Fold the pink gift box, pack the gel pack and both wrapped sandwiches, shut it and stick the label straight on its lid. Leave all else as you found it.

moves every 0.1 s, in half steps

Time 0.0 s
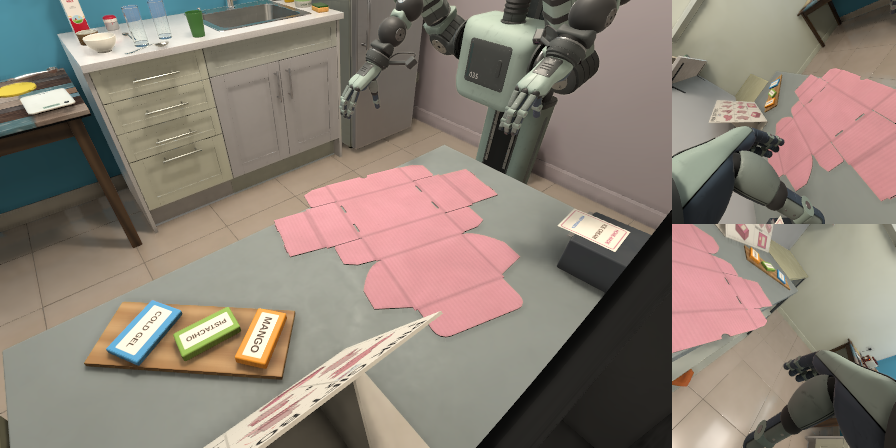C540 R511608494499600500416499446080t513490603i518589604m503590605r489590602e544533570 L585585425500600501584500555080t513510603i518411604m503411605r489410602e616521499

R501498502 L501498502
R501492502 L501492502
R501480502e499484498 L501480502e499482498
R501464502e499466498 L502464503e497466499
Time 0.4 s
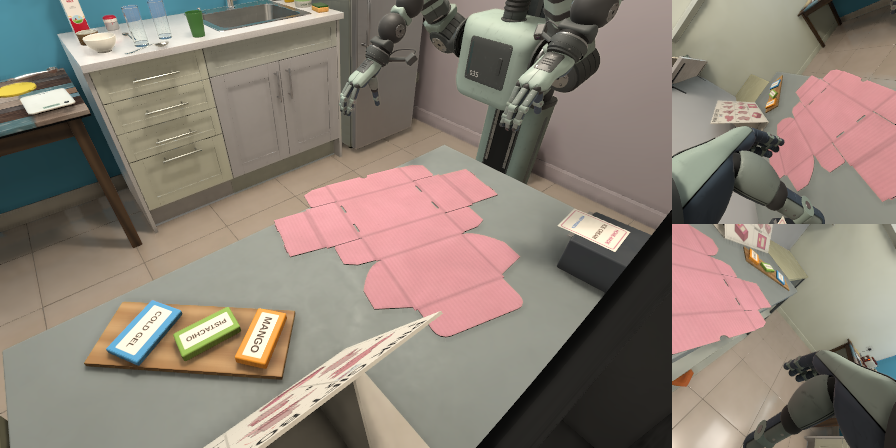C540 R511605494499600500416499445080t513490603i518589604m503590605r489590602e545531570 L585582424500600501584500555080t513510603i518411604m503411605r489410602e617519499

R502454503e499460498 L502456503e499458498
R502456503e499460498 L502456503e499460498
R501464502e496464497 L501464502e495462496
R501480502e495478496 L501480502e494476497
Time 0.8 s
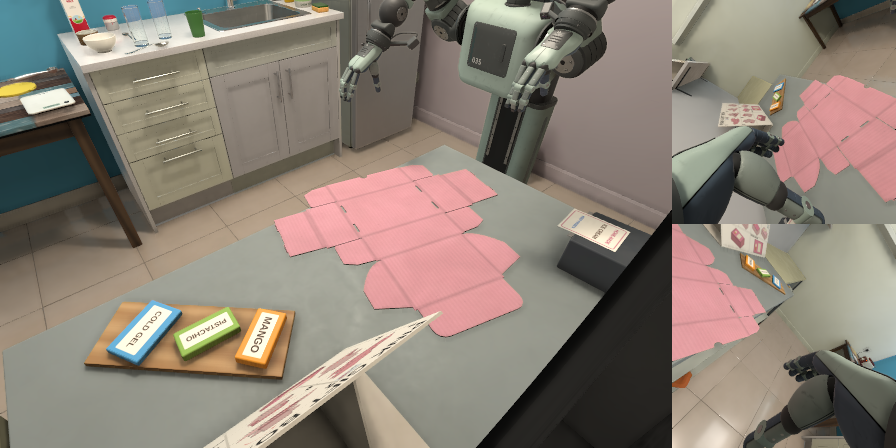C540 R511596494499600500416499446080t513490603i518589604m503590605r489590602e545522570 L585573425500600501584500555080t513510603i518411604m503411605r489410602e617510499

hold
R501500502
hold
hold
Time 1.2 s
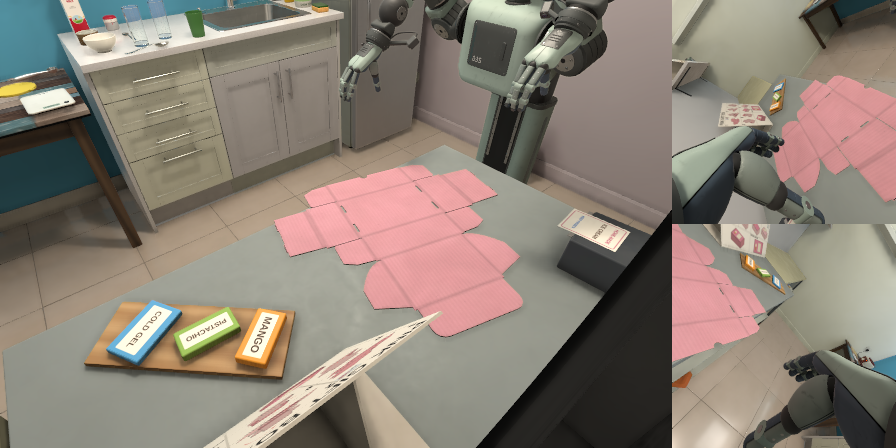C540 R511596494499600500416499446080t513490603i518589604m503590605r489590602e544521570 L585574425500600501584500555080t513510603i518411604m503411605r489410602e616509499

hold
B500499501
B502495505
L501498502 B504490510
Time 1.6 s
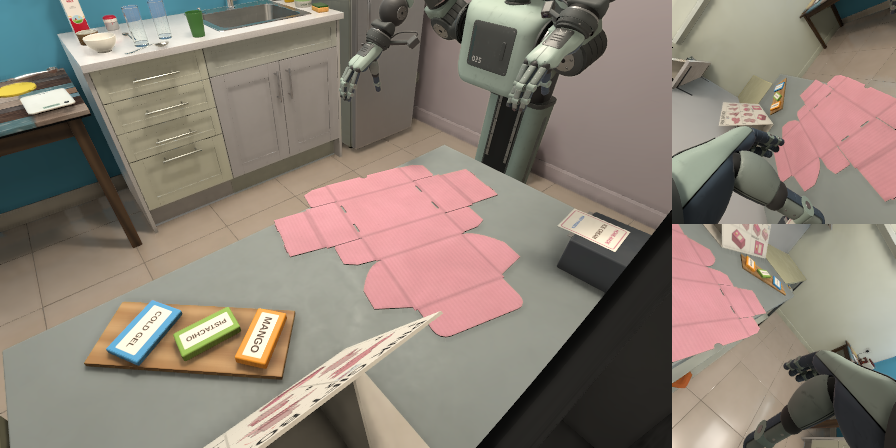C540 R511596493499600500417499445080t513490603i518589604m503590605r489590602e544521570 L586573425500600501583500555080t513510603i518411604m503411605r489410602e616509499

B506485516
B507480520
B509475525
B511470530
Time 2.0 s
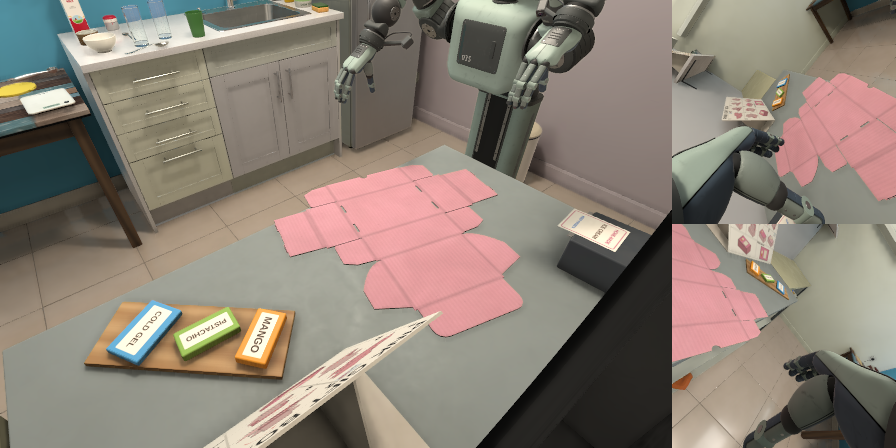C540 R508596491499600500420499440080t513490603i518589604m503590605r489590602e536521570 L586573427500600501580500560080t513510603i518411604m503411605r489410602e612509504

B513466535
B514462539
B516458543
B518455546
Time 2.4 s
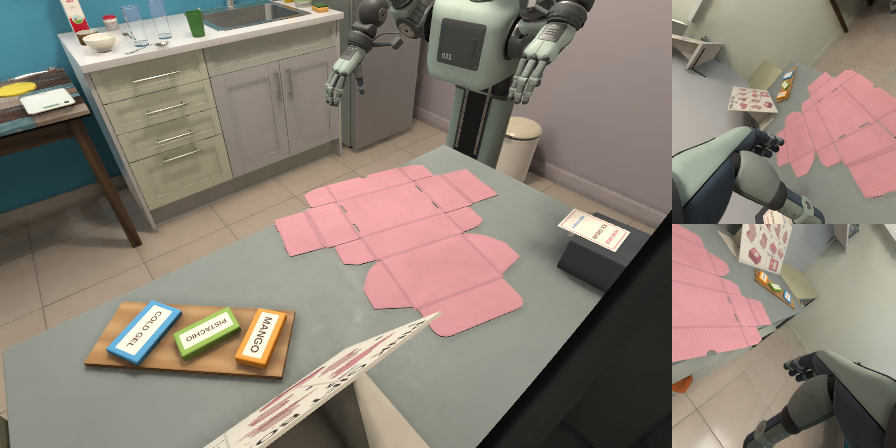C540 R501596487499600500429499430080t513490603i518589604m503590605r489590602e520521569 L587573434500600501571500570080t513510603i518411604m503411605r489410602e604509512

B520451551
B521447555
B522445557
B523442559
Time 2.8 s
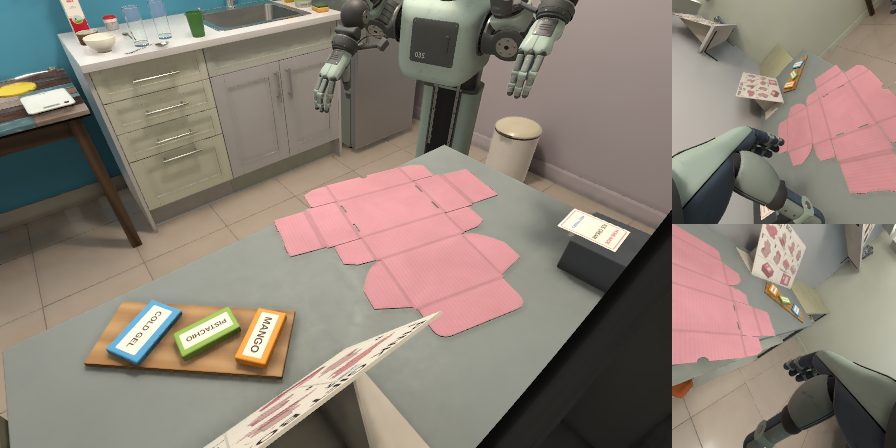C540 R494596480499600500440499420080t513490603i518589604m503590605r489590602e499521563 L588573441499600501560500580080t513510603i518411604m503411605r489410602e591509521

B524440562
B525438564
B526436567
B527436567
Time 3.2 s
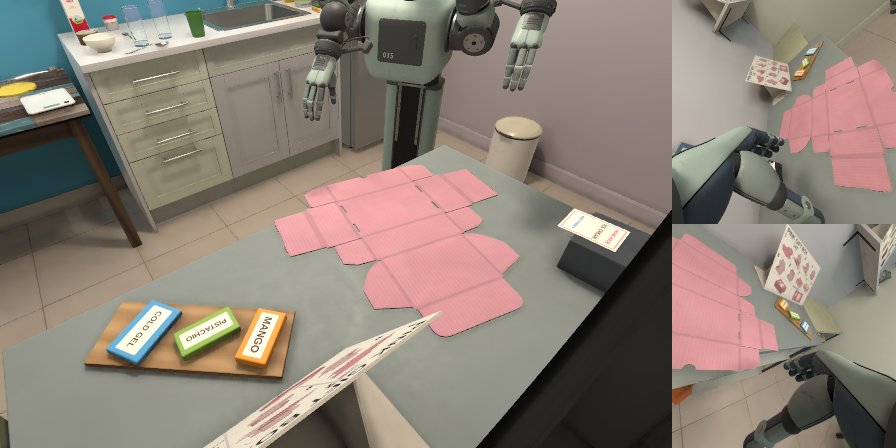C540 R486596469499600499460499409080t513490603i518589604m503590605r489590602e475521553 L586573452499600500540500591080t513510603i518411604m503411605r489410602e574509529

B528434568
B528432570
B528433570
B528434569
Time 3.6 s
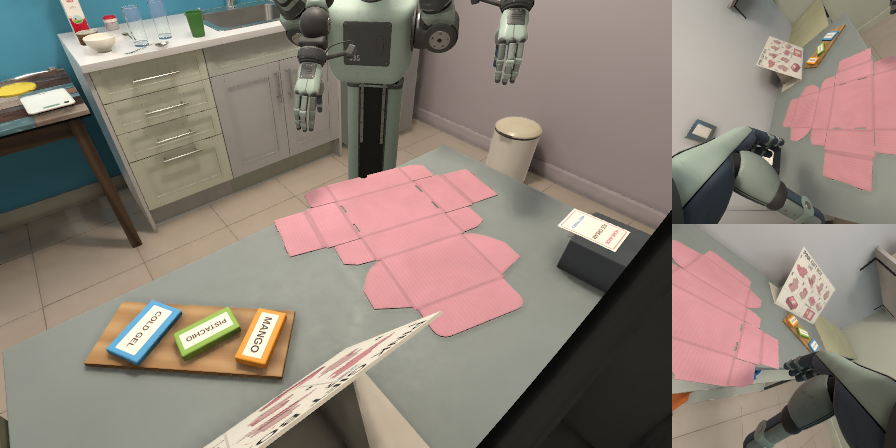C540 R481596456499600499480499402080t513490603i518589604m503590605r489590602e452521536 L582573461499600500520500598080t513510603i518411604m503411605r489410602e554509534

B527434569
B527434569
B527436567
B526437566
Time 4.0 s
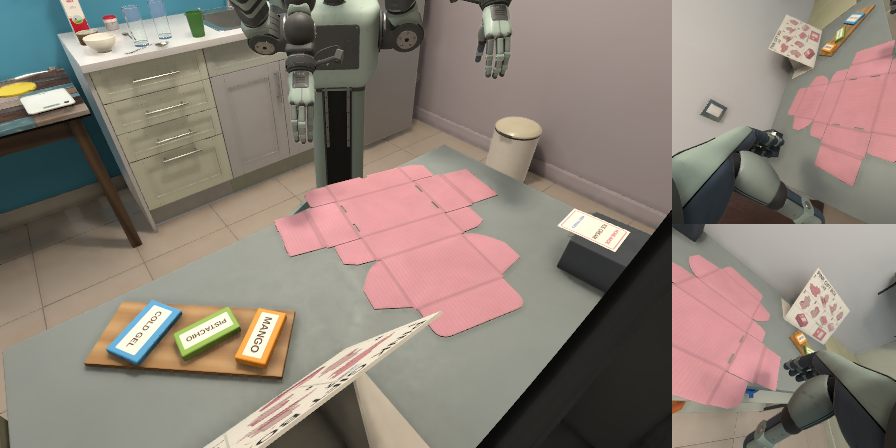C540 R479596443500600499501499400080t513490603i518589604m503590605r489590602e434521515 L577573469499600500499500600080t513510603i518411604m503411605r489410602e533509535

B525439563
B524440561
B523443559
B521446556
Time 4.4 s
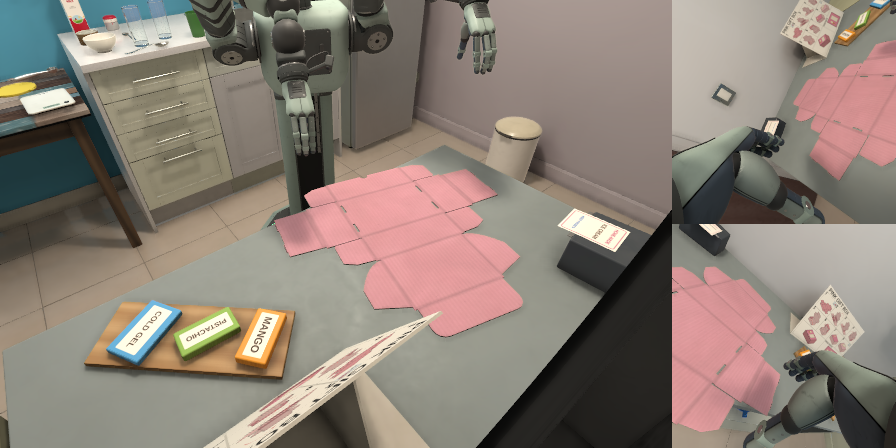C540 R479596431500600499520499402080t513490603i518589604m503590605r489590602e421521493 L570573475499600500480500598080t513510603i518411604m503411605r489410602e515509532

B520449553
B519452550
B517456546
B516459542
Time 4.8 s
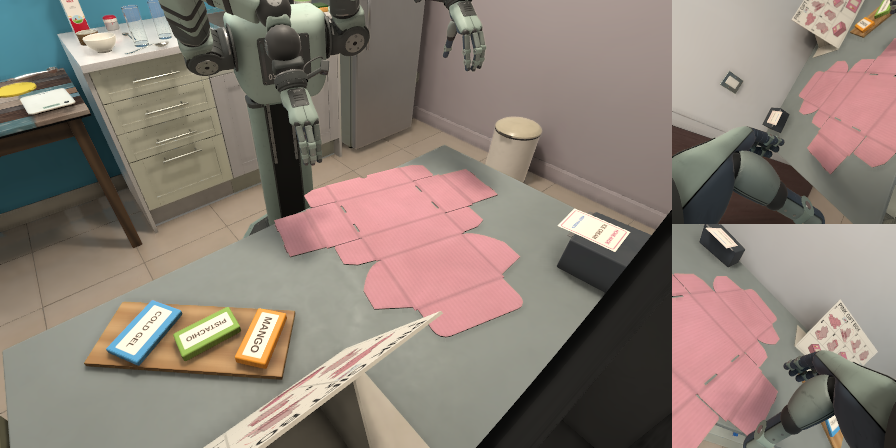C540 R481596422500600499535499406080t513490603i518589604m503590605r489590602e414521474 L565573479499600500465500594080t513510603i518411604m503411605r489410602e501509527

B514463538
B512468533
B510472529
B509476524
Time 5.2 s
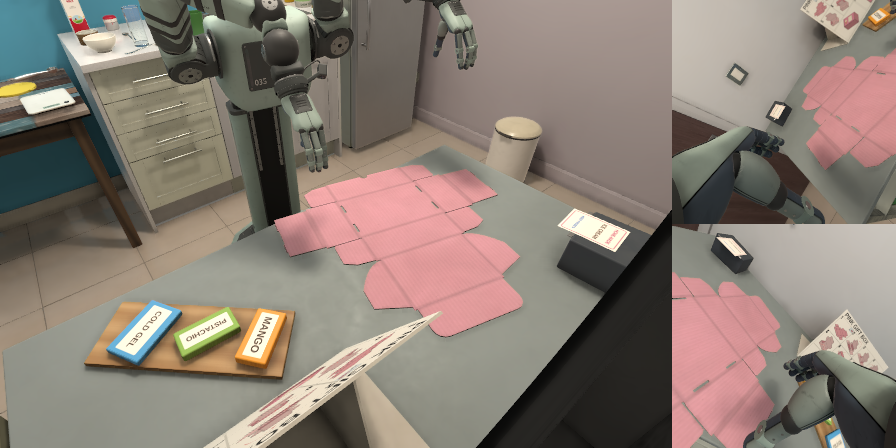C540 R483596416500600499544499410080t513490603i518589604m503590605r489590602e411521460 L560573481499600500456500590080t513510603i518411604m503411605r489410602e492509522

B507481519
B505486514
B503491509
hold
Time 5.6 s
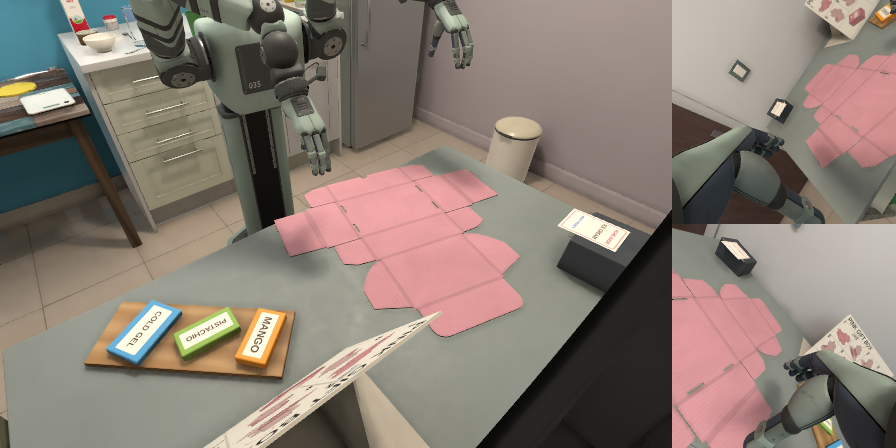C540 R484596414500600499547499412080t513490603i518589604m503590605r489590602e410521454 L559573482499600500453500588080t513510603i518411604m503411605r489410602e488509519

hold
hold
hold
hold
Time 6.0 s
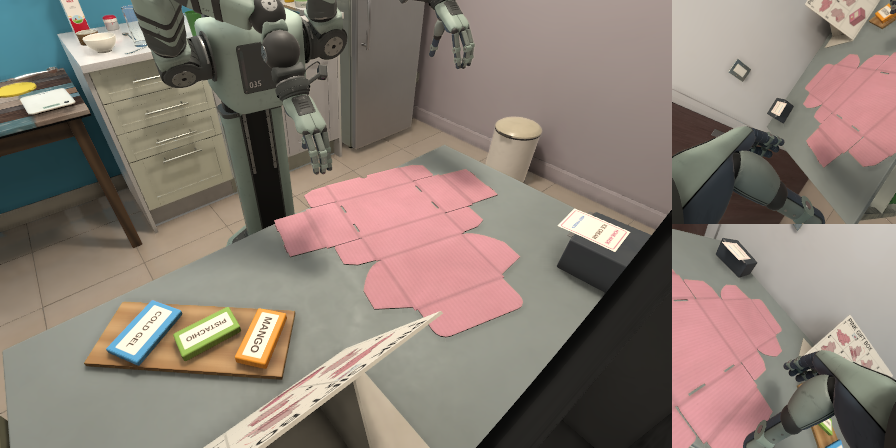C540 R484596414500600499547499412080t513490603i518589604m503590605r489590602e410521454 L559573482499600500453500588080t513510603i518411604m503411605r489410602e488509519

hold
hold
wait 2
Lt509494502i500496498m500498500
Lt536473499i501487494m500491498r500496499
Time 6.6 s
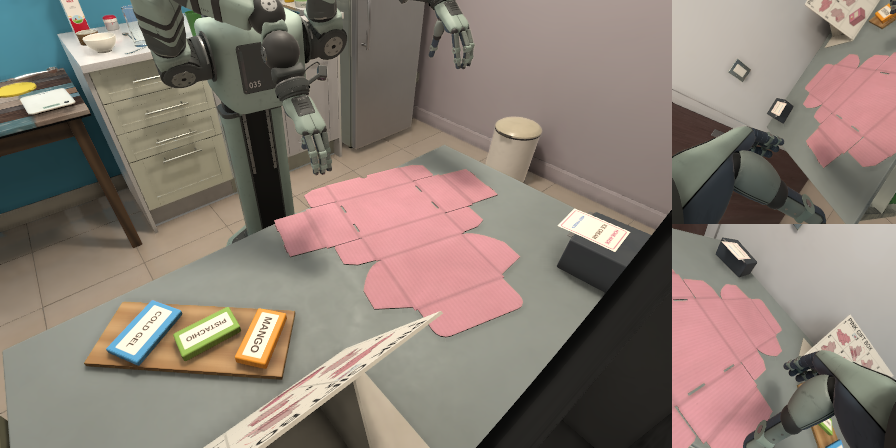C540 R484596414500600499547499412080t513490603i518589604m503590605r489590602e410521454 L559573482499600500453500588080t517508604i518410604m503409605r489410602e488509519

Lt550447486i503474484m500478494r499490496
Lt539427469i504474481m500471487r497477487
Lt503425460i504480483m500475487r496474483
Lt487450471m500484489r497481486
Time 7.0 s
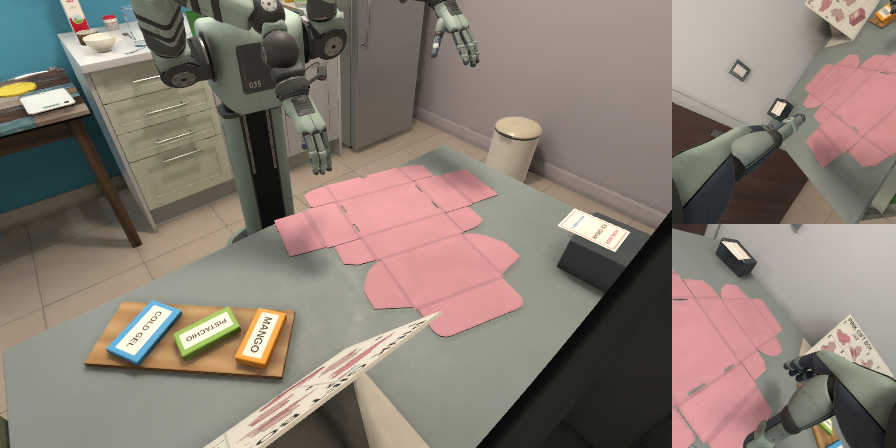C540 R484596414500600499547499412080t513490603i518589604m503590605r489590602e410521454 L559573482499600500453500588043t567439578i521385588m503382595r487389592e488509519

Lm500490491
Lt490492497r499496495
Lt493496499i500499499
L500502500
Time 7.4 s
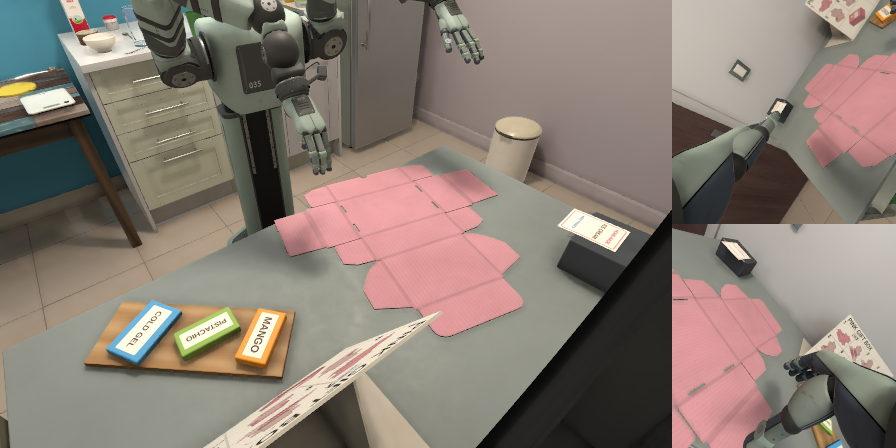C540 R484596414500600499547499412080t513490603i518589604m503590605r489590602e410521454 L559573482499600500453500588025t548414564i522380583m503372586r485379582e488509519

L504510495504502500500t497498499i500499499
L509524488509506500500t499499499e521504493
L513540479511510499500t501500499i500499499e531504494
L517554472512512498500i500499499e542510488
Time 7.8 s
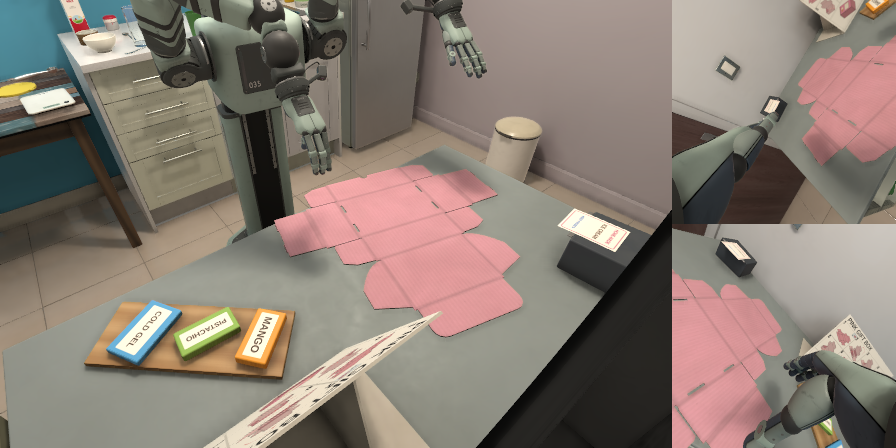C540 R484596414500600499547499412080t513490603i518589604m503590605r489590602e410521454 L562581479500600507458494590025t547413563i522379582m503372586r485379581e492510518

L519568464515514498500t500500499e550516483
L519576457517516497500e558520481
L515582450515518498500t499500500e564524480
L511586446513520499500e568530482
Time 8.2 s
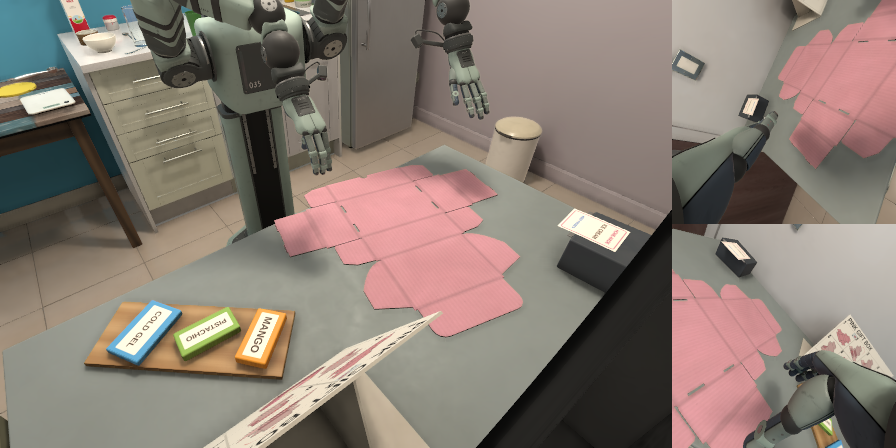C540 R484596414500600499547499412080t513490603i518589604m503590605r489590602e410521454 L566598469502598519470483594025t546413562i523379581m503372586r485379581e504514514

L506586441512520498500e571536483
L501582440508518498500e570540486
L494576441504516500500e571546488
L494566444503512501500e569550491
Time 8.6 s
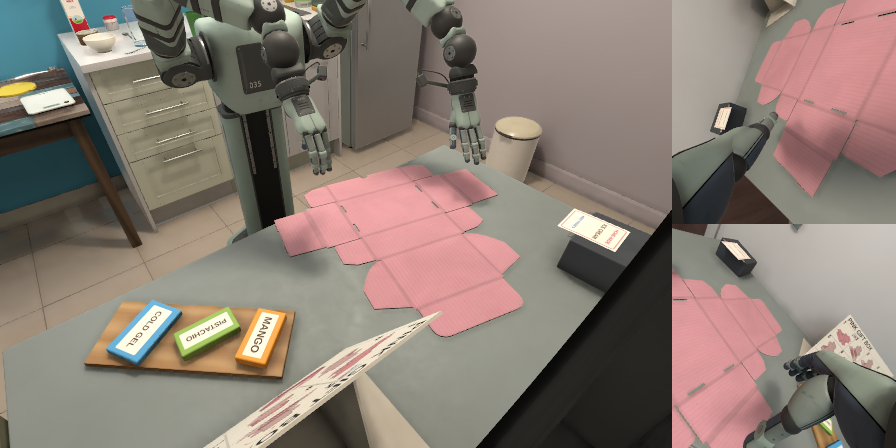C540 R484596414500600499547499412080t513490603i518589604m503590605r489590602e410521454 L566616455505597525483477596025t546413562i523379581m503372586r485379581e520522512

L495556450501508502500e564552496
L497546458499504503500e561552498
L499536466497500504500e556550501
L502526476497496504500e549548505
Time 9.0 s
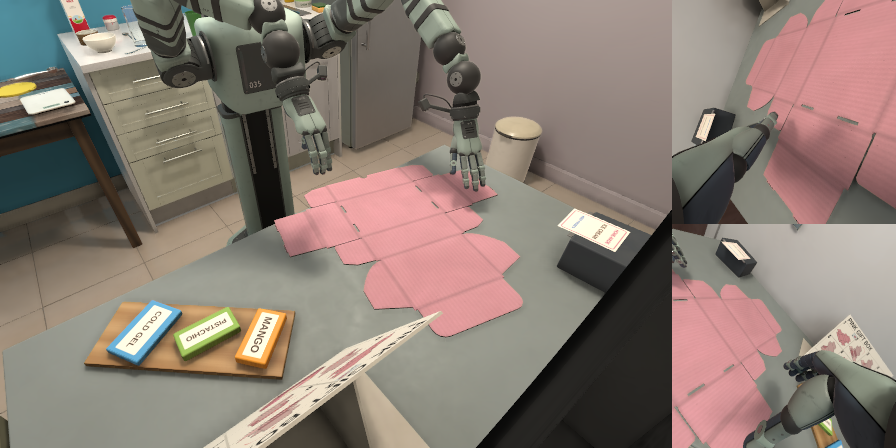C540 R484596414500600499547499412080t513490603i518589604m503590605r489590602e410521454 L566626446503597524485476596025t546413562i523379581m503372586r485379581e533533512

L505520484498494505500e543546508
L508514491499494507500e536542507
L510510497498494505500e529536507
L508506502500494504500e522528506
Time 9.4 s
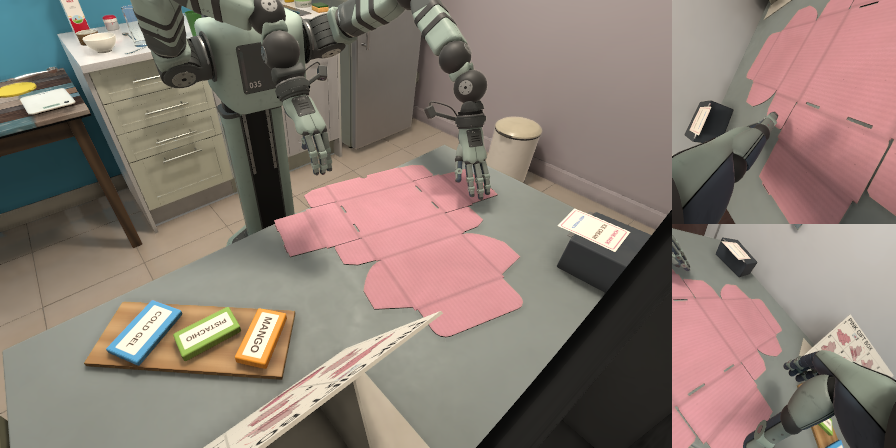C540 R484596414500600499547499412080t513490603i518589604m503590605r489590602e410521454 L569629444497597524482476595025t546413562i523379581m503372586r485379581e541541514

L505502504500494504500
L501500502e509516500
hold
L498498501
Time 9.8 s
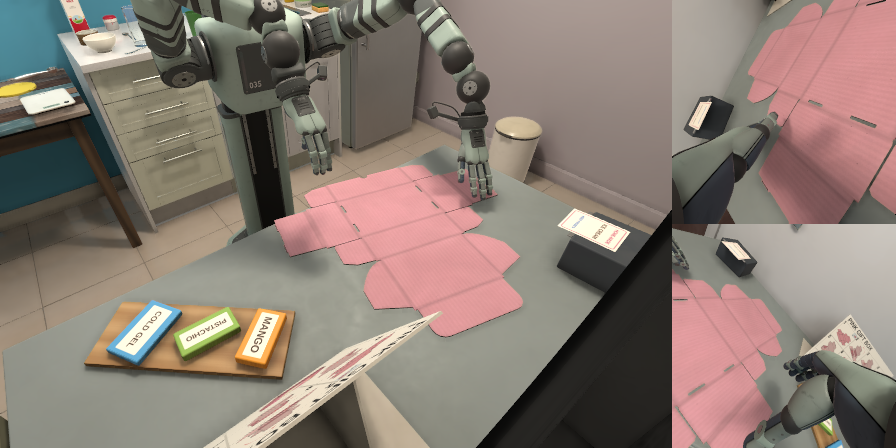C540 R484596414500600499547499412080t513490603i518589604m503590605r489590602e410521454 L569630444495597524480476595025t546413562i523379581m503372586r485379581e544544516

hold
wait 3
L495498503
hold
L497496502
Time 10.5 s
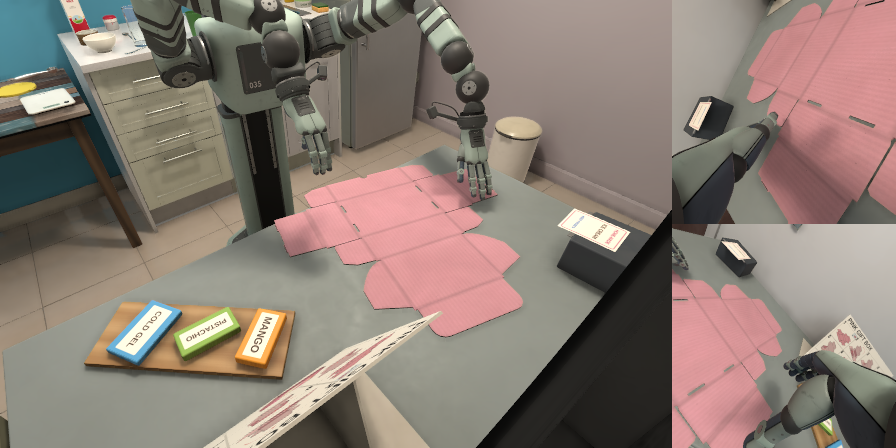C540 R484596414500600499547499412080t513490603i518589604m503590605r489590602e410521454 L569630445495597524480476595025t546413562i523379581m503372586r485379581e544544516

hold
hold
R497512495
R497528486501498502500
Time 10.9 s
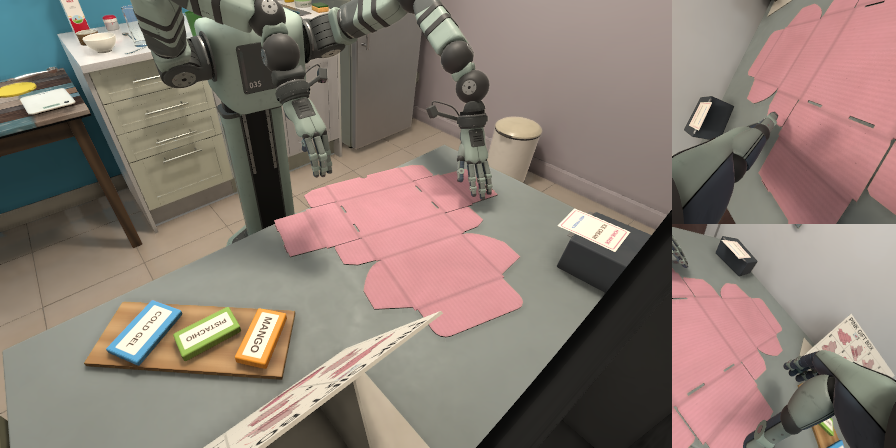C540 R484598413500600499547499412080t513490603i518589604m503590605r489590602e411522453 L569629445495597524480476595025t546413562i523379581m503372586r485379581e544544516

R494548473501496506500
R492566465501496506500
R492576461501496506500
R493578458502496508500
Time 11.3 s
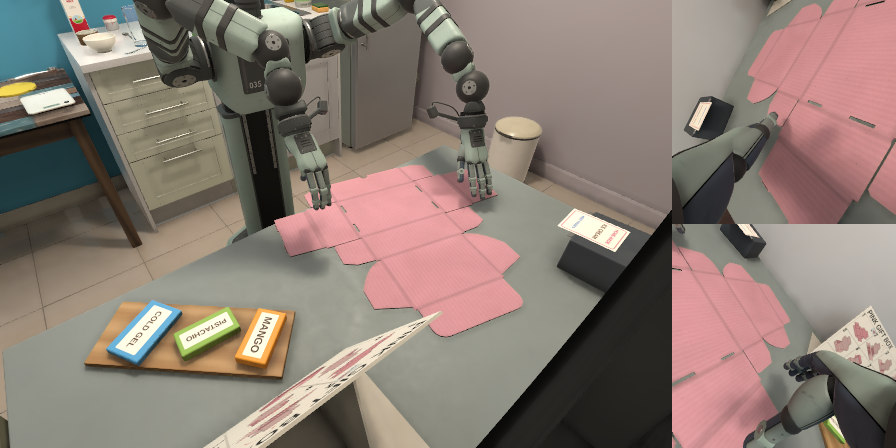C540 R483613405494600500550503413080t513490603i518589604m503590605r489590602e414529448 L569630444495597524480476595025t546413562i523379581m503372586r485379581e544544516

R492574461502496508500 L497498502
R493570463501496506500
R494552473
R495534482499498503500
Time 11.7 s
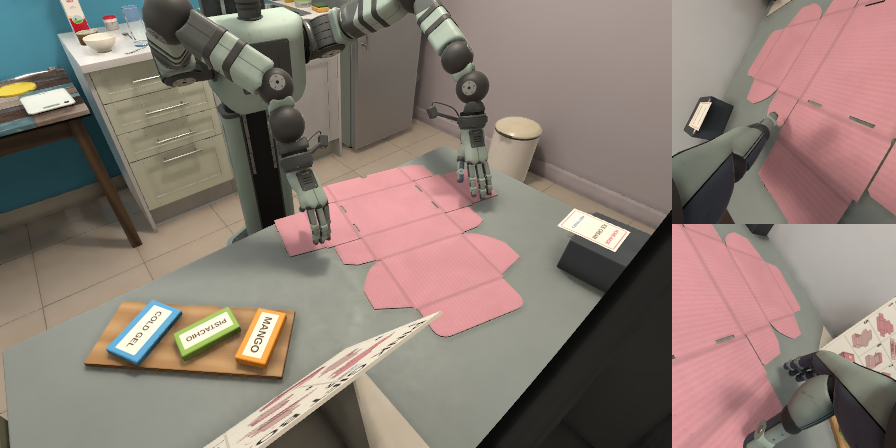C540 R482627398490599501552507415080t513490603i518589604m503590605r489590602e419538442 L569630444495597524480476595025t546413562i523379581m503372586r485379581e544544516

R496514493
hold
hold
hold
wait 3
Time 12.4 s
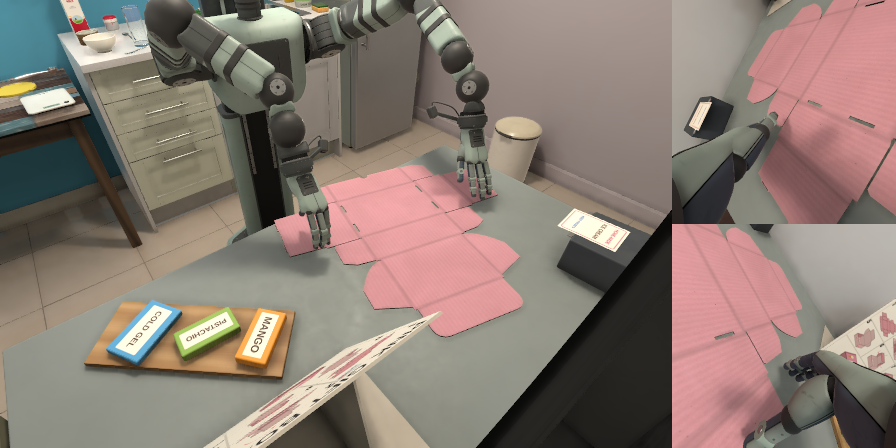C540 R482628397489599501552507415080t513490603i518589604m503590605r489590602e420540442 L569630444495597524480476595025t546413562i523379581m503372586r485379581e544544516

R496496500
hold
R497498502
hold
hold
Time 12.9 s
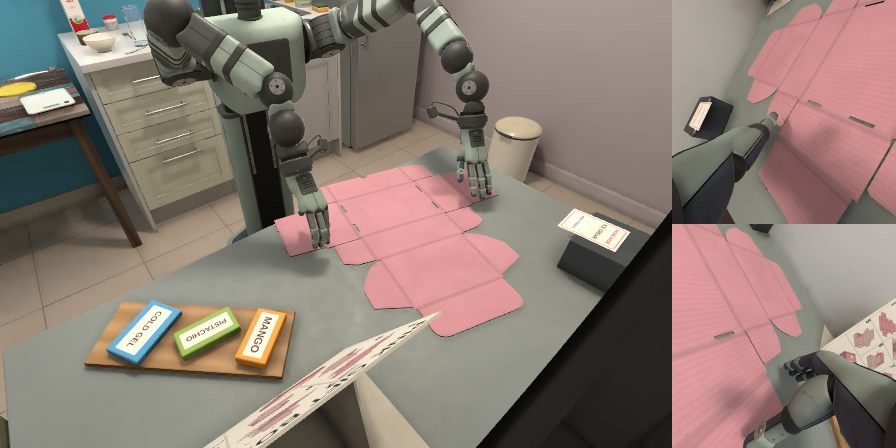C540 R481627397489599501552507415080t513490603i518589604m503590605r489590602e419539442 L569630444495597524480476595025t546413562i523379581m503372586r485379581e544544516

R499506503 L497508502
R499516503 L495518503
R502524503 L495526503
R503526505 L493530504
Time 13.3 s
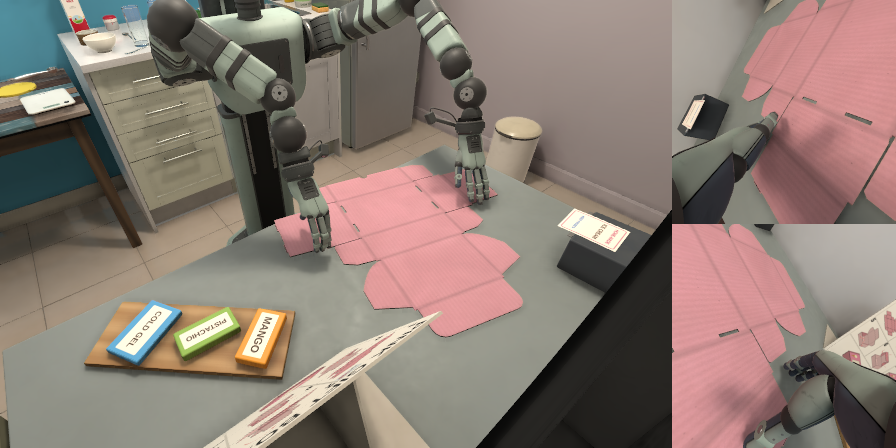C540 R482632398489599501552507415080t513490603i518589604m503590605r489590602e421541441 L568634445495597524480476595025t546413562i523379581m503372586r485379581e544545515

R500524509 L491528508
R499516510500498500500 L488520511500498500500
R493508513500496500500 L479514516500496500500
R489506513500494500500 L470512524503494501500i500502502m502501502
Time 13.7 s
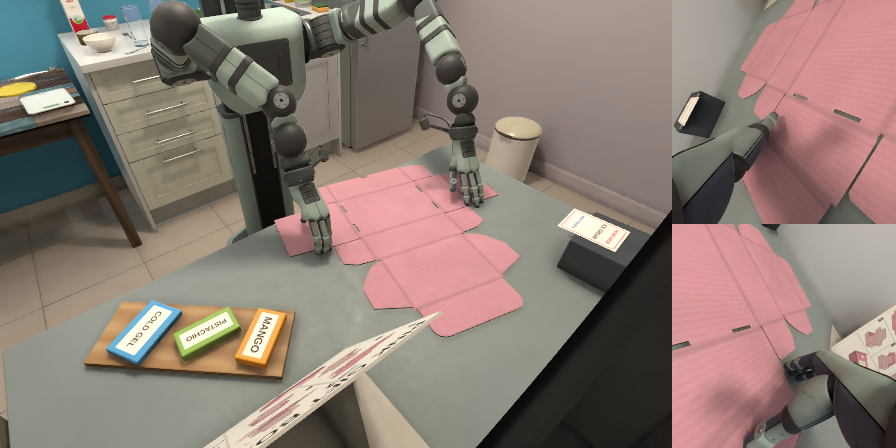C540 R482635400489599500554506416080t513490603i518589604m503591605r489590602e422543441 L566638447495598522478478595028t546413562i522378579m501367581r485378581e546546516

R485502513502492499500 L460508531504494500500m503504505
R480502514502490499500 L454506540505492502500i501502502m503505507
R475502512500488500500m500497501 L448506546504490503500i502503502r501501502
R473500509501486502500 L446508547505488502500i502502502m503505506r502501502
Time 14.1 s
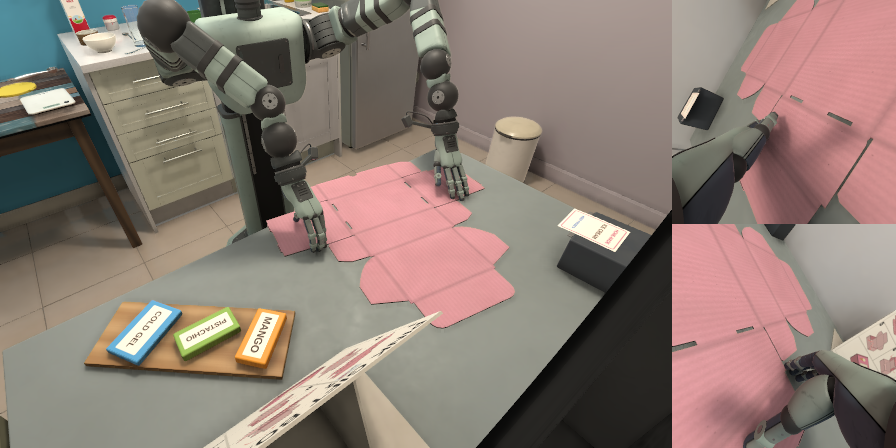C540 R478635402489599499561506421080t513490603i517590604m503592605r489590602e417541440 L557638454494598520470479593028t546413562i522378579m502367580r484377580e546542522

R472500507503484501500m500496501e464500488 L441506547506488503500i502503503m503506507
R469502506502484499500 L440506548506488503500i502502502m503507508r502503504
R470502508500486500500i501498501m500496501 L441506547505488502500
R473502509501490502500 L443508546505490502500i501502503m503507509r502503504
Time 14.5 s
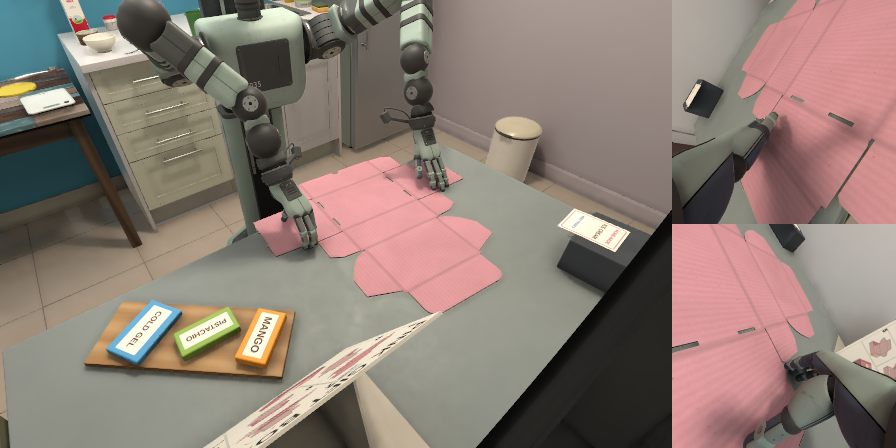C540 R472635403489599498569506428080t513490603i517590604m503591605r489590602e409540438 L545638462492598519461479589027t546413562i523379580m503368581r485377581e546538526

R479500507503494501500m500496501 L454508537506494503500i501502503m503508509
R486502508 L466506526506496503500m503509510r502502503
R491502505 L479506516i501503503m503510511r502502502
L488508511i501503503r501502502
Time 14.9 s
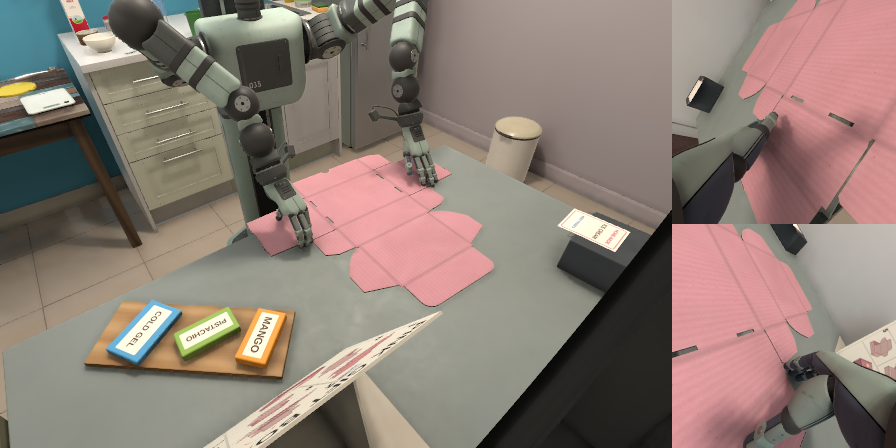C540 R470635404490599498570506429080t513490603i518589604m504590605r489590602e406539438 L540638466492598519457479588026t546413562i523379581m504368582r485378582e545536527

Lm503512513r501503503
Rm500497500 L492508509i501503503m503510511
Li500502503m503511512
L489510513m503512513
L486510517m503513513r502501501
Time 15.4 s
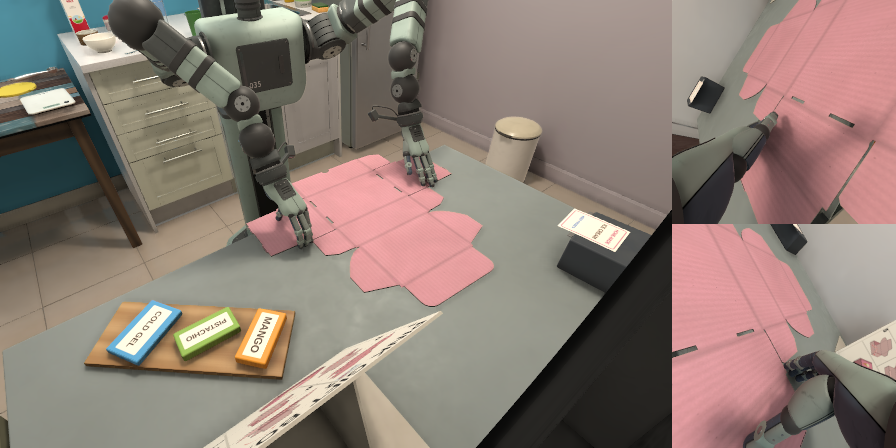C540 R470635404490599498570506429080t513490603i518589604m504589605r489590602e406539438 L540637466492598518457480588026t546413562i523380582m504369583r485379583e544535527

L484510520r502501500
L486510520m503512512r502501500
Lm503513513r501501499
L492510514
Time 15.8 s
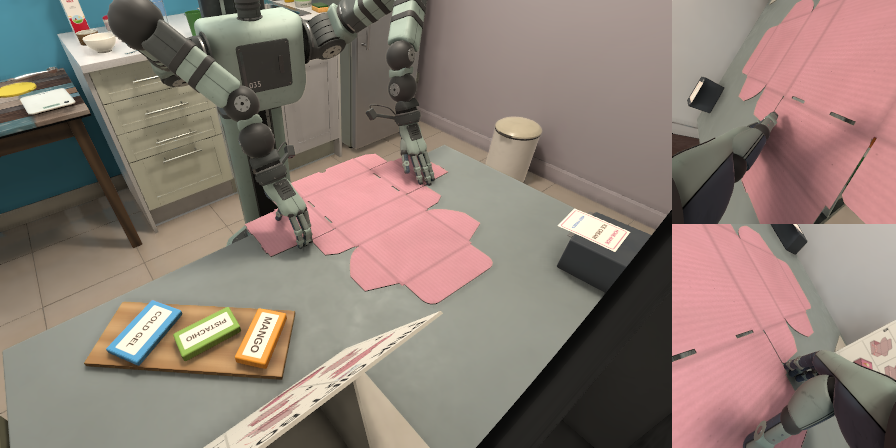C540 R470635404490599498570506429080t513490603i518589604m504589605r489590602e406539438 L539637467492598518457480588025t546413562i523381583m504370584r486379583e544535528

Rm499499501 Li500501501r501500498
Lr501501498
R498500501 Li500501500r500500498
R498492501 L494500510507502505500i500501500r499500501e504506500
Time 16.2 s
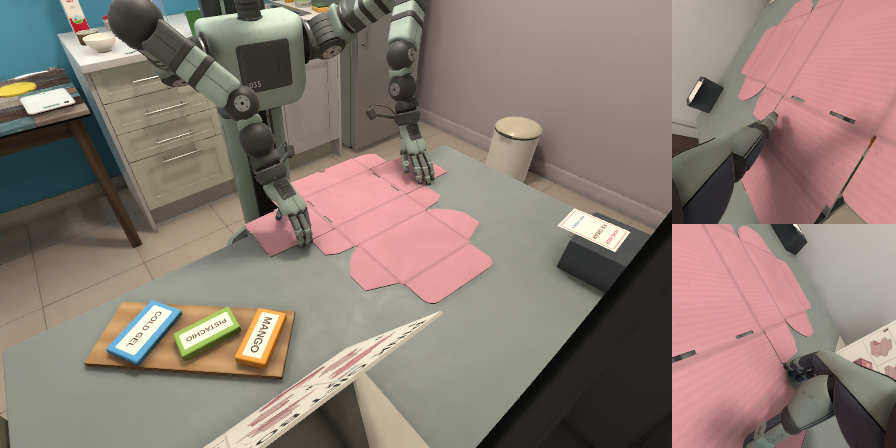C540 R470635404489599499570506429080t513489603i518589604m503588606r489590602e406539438 L539637468492598519458479588025t546413562i523381582m504370584r486380581e544535528

R499482503 L496490509i500501500r499498501
R510470513500498500500i499500500m500501500 L506480506504508503500i500499499m502513512r499499501
R522468527499496498500i500501500 L517474502498516501500m501513510
R540480546498494497500m501502499 L537482497489528501500m500508506
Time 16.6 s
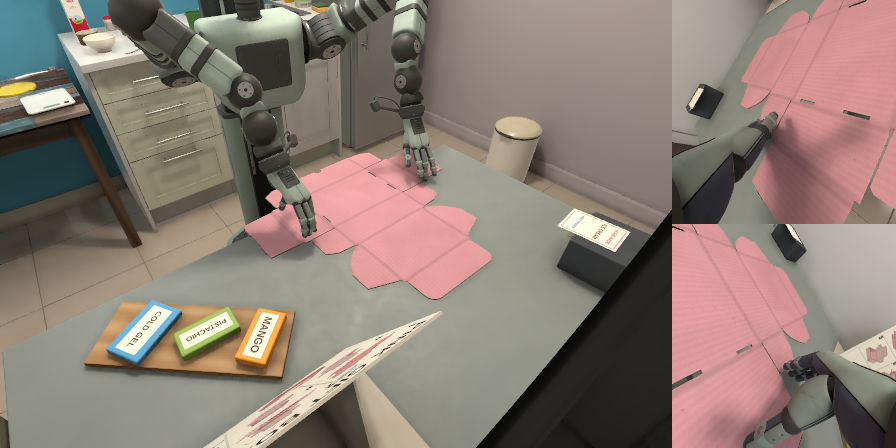C540 R473629408490600498572506431080t513489603i518588605m503589606r489590602e406536440 L541633468493598518466480592018t546413562i523380582m506384597r485379582e546534533

R554494564498490497500i500501500 L556494494484538500500i500499500m498495495
R563500570497490495500 L566502491481542499500m498490492r500499500
R565504574499490494500 L568504490478544498500m498490491
R566506576499488494500 L566506491478546498500i500500499m499492492
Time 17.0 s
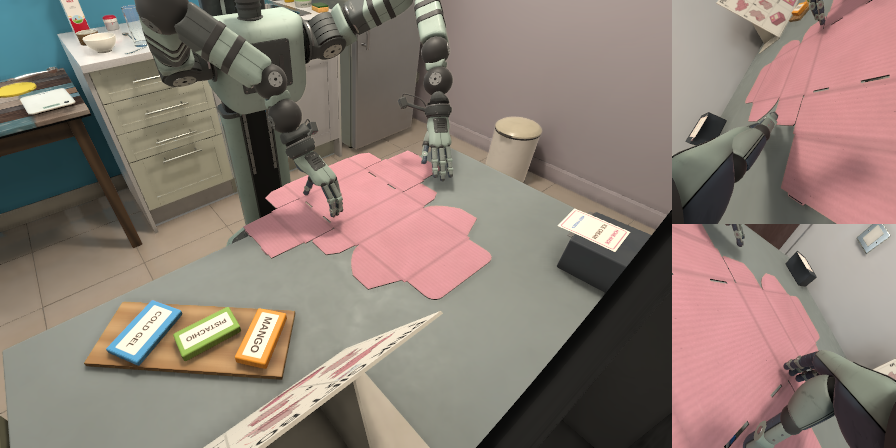C540 R486630421494600496577503436080t513489603i518589604m504590605r489590602e417534444 L554633465496600507493493600023t546413563i523379581m504376591r485378582e553542544

R565506574499488494500e555512517 L564506491477546497500i499500500r500500499
R554508564499490494500e549516514 L558506488478542498500r500501500
R541512548497494495500e542516513 L548510487481538499500i499500500
R523518528498496497500 L530512483483532503500i500500499r500501500
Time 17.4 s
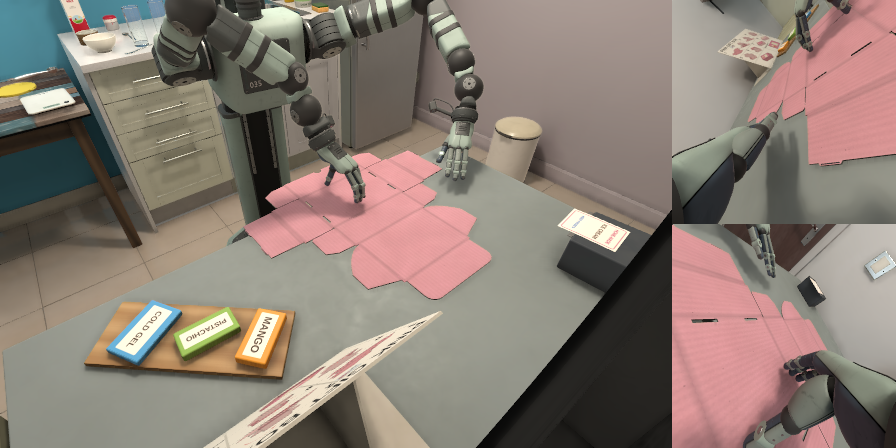C540 R500632436498600494581498442080t513489603i518589604m504590605r489590602e427537448 L569636462496599490528510595024t546413562i522380583m504372586r485381585e557551545

R505520513498498497500 L516512484486524503500r500501500
R497514504492500493500 L509512483487522505500i501500500r500497496
R493506504488500491500 L506512483487522505500i500501500
R494500506483500486500 L509514483487520505500
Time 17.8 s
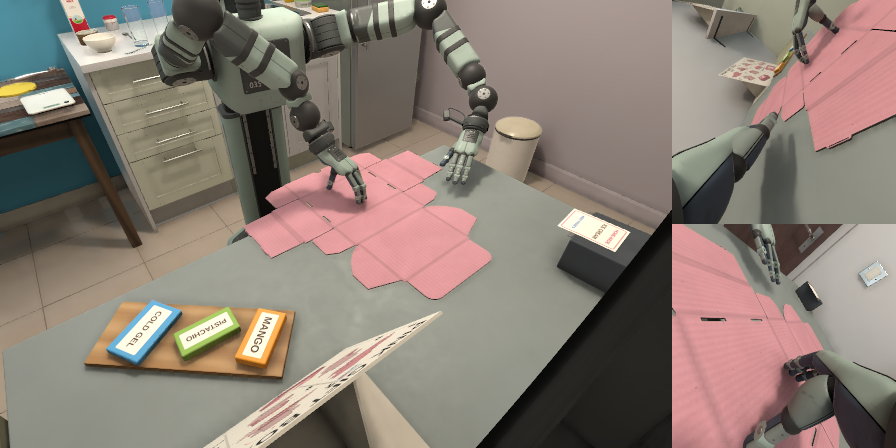C540 R500635437504599487581489443080t512489603i518589604m504590605r489590602e430539448 L571639457490598481544521587023t546413562i522383586m504372586r486381585e558559541

R494498506480500486500 L508514482488520507500
R494498506480500486500 L506514483490520506500i501496495
R493498504480500486500 L507514484489520504500i501495494
R493498504484500488500 L505510488490514503500r500501500
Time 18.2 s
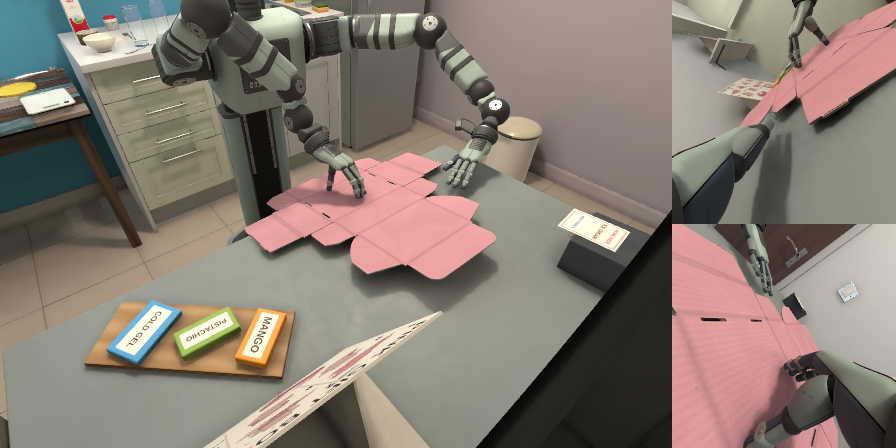C540 R499634438514595473579473446080t512489603i518589604m504590605r489590602e433539451 L573642453482595475555530577023t546413562i522382585m504372586r486381585e559571534

R495500503489500492500t501501500 L502506492495510503500r500498497
R496500500495500496500
hold
R497500499499500498500 L496498500i500501500
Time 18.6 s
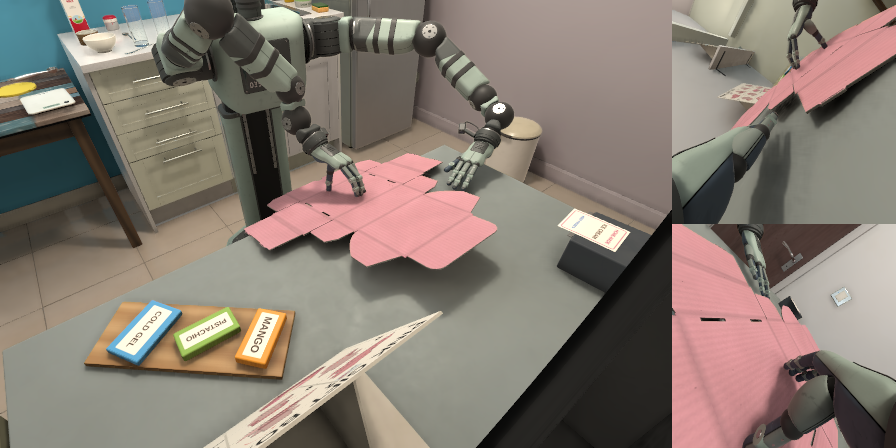C540 R499634438517594470579469447080t513489603i518589604m504590605r489590602e434539451 L574643452480595474557532575024t546413562i522382584m504372586r486381585e559575532

Li500498497
R498502501t501502501
hold
hold
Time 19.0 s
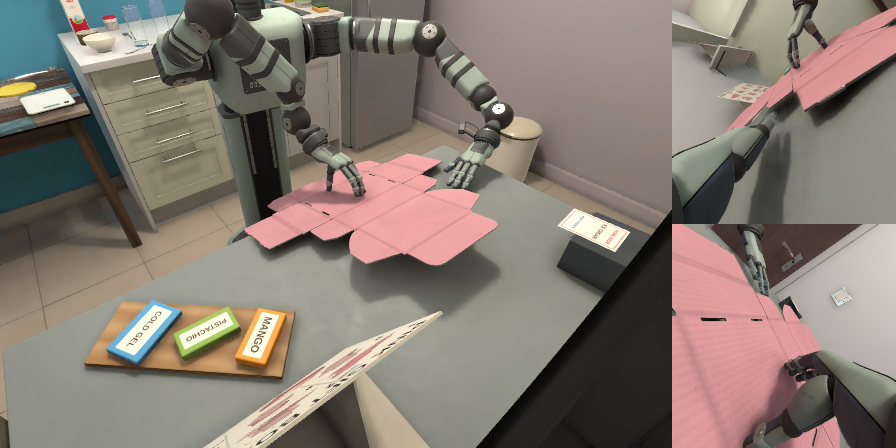C540 R499634438517594470579469447080t513489603i518589604m504590605r489590602e435539452 L574643452480595474557532575023t546413562i522382585m504372586r486381585e559575532

R497504499
R497508499t501502500
R498508501
R498508501
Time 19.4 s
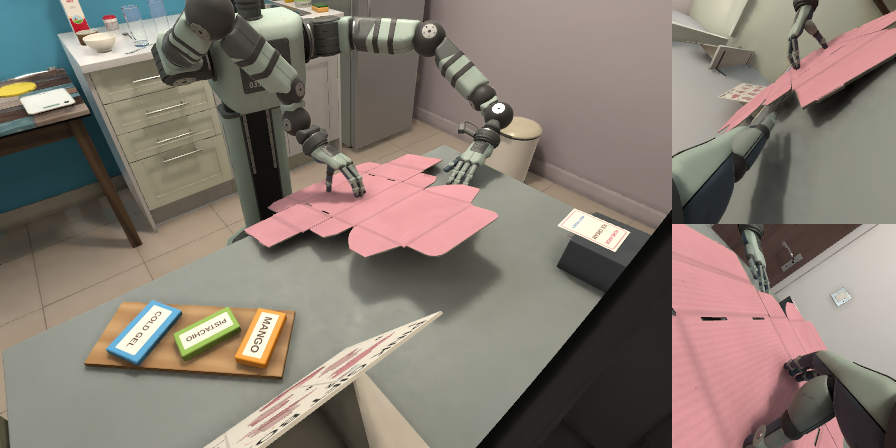C540 R499634438517594470579469447080t512489602i518589604m503590605r489590602e435540451 L574643452481595474557532575023t546413562i522382585m504372586r486381585e559575532

Rt501503501 Li500501500
Rt501504501m500499501 Li500498497
Rt502505501
R497508499
